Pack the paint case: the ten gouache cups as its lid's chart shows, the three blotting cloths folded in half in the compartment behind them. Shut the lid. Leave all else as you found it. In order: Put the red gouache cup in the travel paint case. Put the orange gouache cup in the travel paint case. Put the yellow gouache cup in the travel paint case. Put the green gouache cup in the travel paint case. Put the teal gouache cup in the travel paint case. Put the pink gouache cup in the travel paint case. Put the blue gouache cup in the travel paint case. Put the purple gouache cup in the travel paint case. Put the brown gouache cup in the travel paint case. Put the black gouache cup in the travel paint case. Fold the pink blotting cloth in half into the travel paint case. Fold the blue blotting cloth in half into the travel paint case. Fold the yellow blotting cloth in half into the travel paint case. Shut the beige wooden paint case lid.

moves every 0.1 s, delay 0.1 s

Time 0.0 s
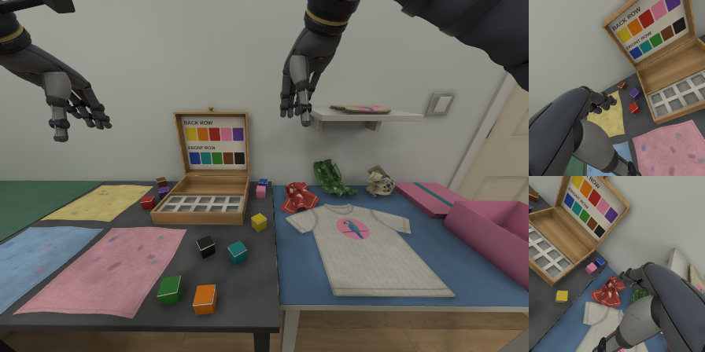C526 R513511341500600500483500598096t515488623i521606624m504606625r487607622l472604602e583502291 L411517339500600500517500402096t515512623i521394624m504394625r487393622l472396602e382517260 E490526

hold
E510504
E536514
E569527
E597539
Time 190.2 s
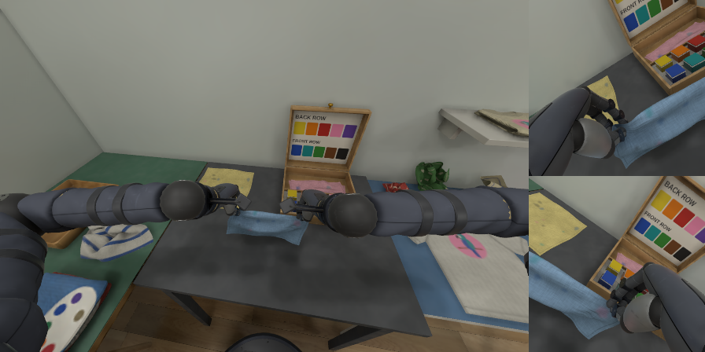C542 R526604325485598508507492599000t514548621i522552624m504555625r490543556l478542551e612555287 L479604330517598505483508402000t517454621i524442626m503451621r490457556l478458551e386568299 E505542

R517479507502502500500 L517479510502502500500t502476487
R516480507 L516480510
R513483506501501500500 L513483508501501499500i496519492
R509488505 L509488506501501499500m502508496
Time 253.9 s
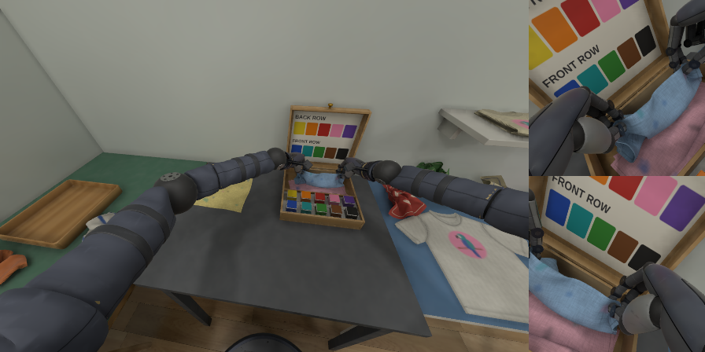C542 R577626387481595526506475597000t517547620i523558625m503551622r489543556l478542551e617561282 L537625393530595512454525415000t521448620i525438628m505460618r490457556l478458551e447575319 E505542

R498507493494500500500 L499507493495500502500
R499506493495500500500 L499507492495500502500
R499507492495500500500 L499507492495500503500
R499507493494500501500 L500506493495500503500
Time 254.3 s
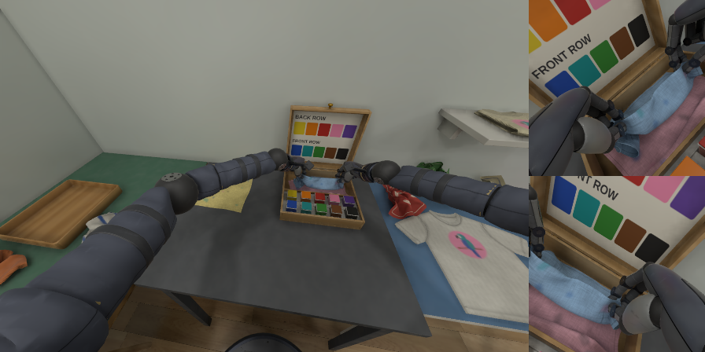C542 R577629384481597517506484599000t517547620i523558625m503551622r489543556l478542551e616559282 L536629389526596504453516413000t521448620i525438628m505460618r490457556l478458551e448576319 E505542

R498507493494500501500 L499506493495500503500
R499506494495500500500 L499506494496500502500
R499504495496500500500 L500505495497500501500
R499502497 L500503496498500501500
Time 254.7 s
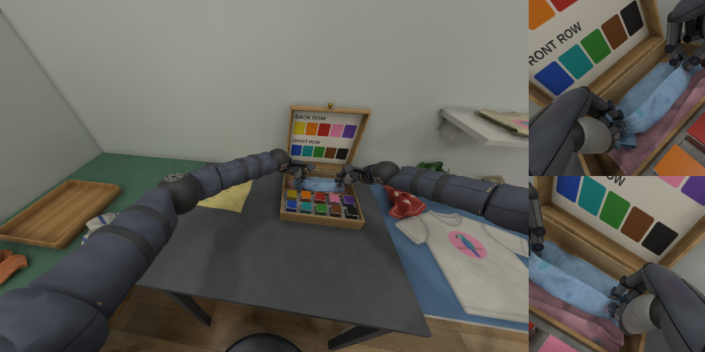C542 R576632380480597509506492599000t517547620i523558625m503551622r489543556l478542551e616559283 L536632387523597498453509412000t521448620i525438628m505460618r490457556l478458551e449576319 E505542

R500501499499500500500
R500501499
hold
hold
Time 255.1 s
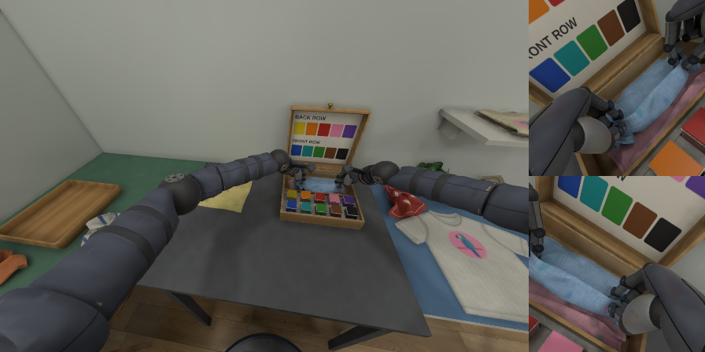C542 R576633380480598508506493600000t517547620i523558625m503551622r489543556l478542551e616559283 L536632386522598496452507412000t521448620i525438628m505460618r490457556l478458551e449576319 E505542

Rt502522488m502491495 Lt498479488i495526489
Rt501513494i498488495m502496498r500499502l500499501 Lt497489494i496520493m500495502r500501502l500500501
R500500501t499495501i500500498m502507501r501497506l501498505 L500500501t496509501i500507496m501483505r500501504l501503503
Rt497482504i500508500m500514503r500498508 Lt495523504i503497498m501477507r500503507l501502505
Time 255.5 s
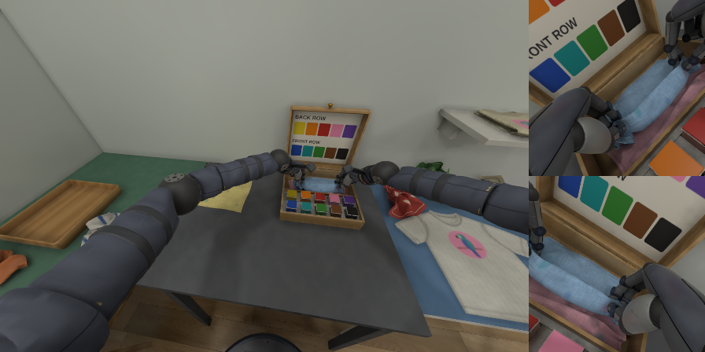C542 R576633380480598508506493600000t518547621i524558625m506552623r490542557l478541552e616559283 L536632386522598496452507412000t521448620i522437628m505459618r490458557l478459552e449576319 E505542

Rt496479504i500508500m501515503r500499507 Lt493526505i501496498m501476507r500502507l500501504
Rt497483503m500510502l500500502 Lt494524504m501481504l500500503
Rt499494500m500503500r500500502l500500502 Lt498509501m500494501
Rt500499500r500500502 Lt500501500m500501500r500500502l500500502
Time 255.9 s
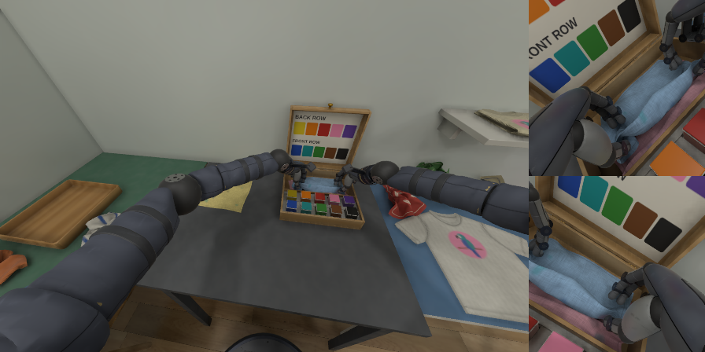C542 R576633380480598508506493600025t515527624i524566625m506567625r490541565l478540557e616559283 L536632386522598496452507412028t515475625i524434625m506431626r490460565l478461557e450576319 E505542

R500499500l500500502 Lt501497500
L500499500l500500502
R500499501 L500499501
R500499501l501499501 L500498501l501500501
R500498501 L500498501m500499500e500495501
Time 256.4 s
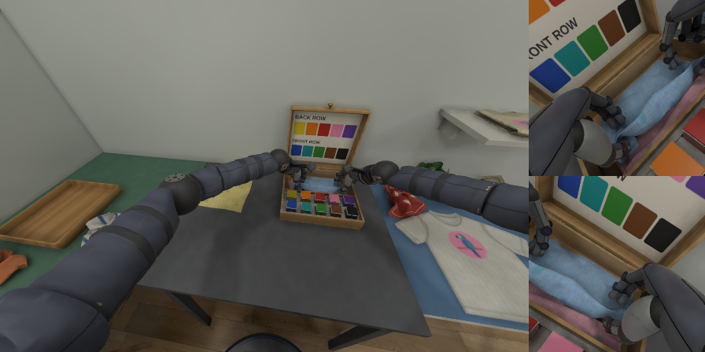C542 R576632380480598508506493600025t515527624i524567625m506567625r490541566l478540559e615559284 L536632386522598496452507412024t515473625i524433625m506434625r490460566l478461559e450576319 E505542

R501496502 L500496502
R501493502t500499500i500501500m500501500 L499494502t500501500i500499500
R500490501501500500500 L499491501m500499500
R501488500t500498500i500502500m500502500 L498488501t500502500i500498500m500498500
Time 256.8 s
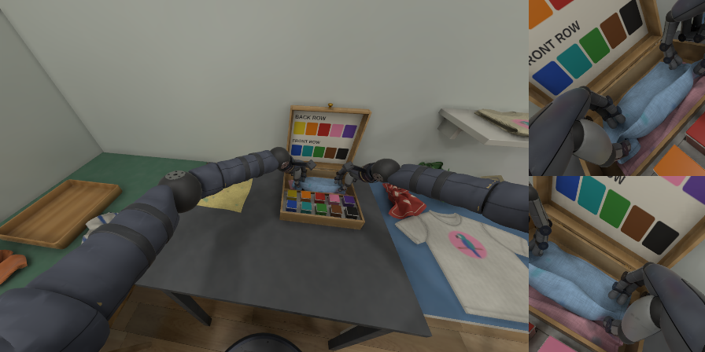C542 R576631381480598508506493600025t515527624i524567625m506567625r490541567l479539560e615558284 L536631387522598496452507412025t515473625i524433625m506433626r490460566l479461560e450574319 E505542

R501487499501500500500 L499486500501500499500
R501486499t500497500i500503500m500503500 L499486499t500503500i500497500m500497500
R501484499501500499500 L498484499501498500500
R501481498501501499500t500496500i500504500m500504500 L496481499501496501500t500503500i500497500m500497500
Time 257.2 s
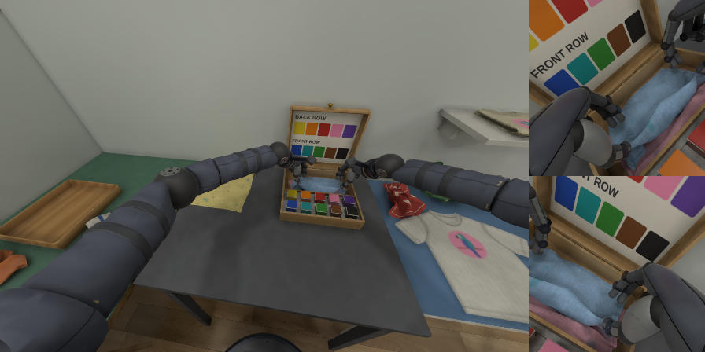C542 R577625381480597509506492599031t515524624i524570625m506570625r490541567l479539560e617555282 L535624387523597497453509412031t515476625i524430625m506430626r490460566l479461560e447571320 E505542

R500477497501502498500 L495478498501492501500t500503500i500497500m500497500
R499475496t500496500i500503500m500504500 L494475497501490502500t500503500
R500474497500501498500t500496500i500503500m500503500e502484496 L494474497502489502500t500504500i500497500m500497500
R501475497500502498500t500496500i500503500m500503500 L494475497502489502500e498481503
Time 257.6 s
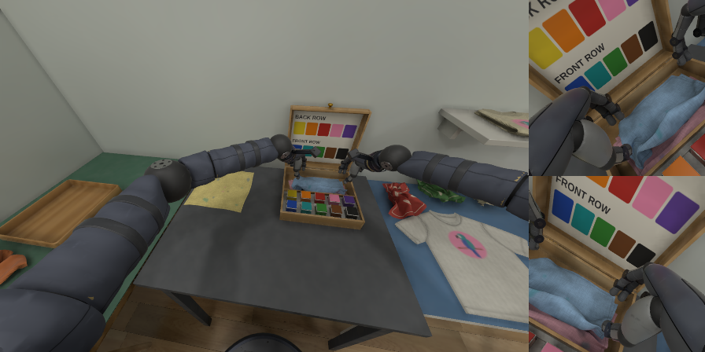C542 R577616380482598511508490599038t515521624i524573625m506573625r490541567l479539560e618552280 L533616387521598501462509408037t515479625i524427625m506427626r490460566l479461560e445567321 E505542

R500479498500502498500i500503500m500502500 L496480497501491502500t500504500i500497500m500497500
R500485498500501498500 L497485498501494501500
R500493499m500501500 L499493499
hold
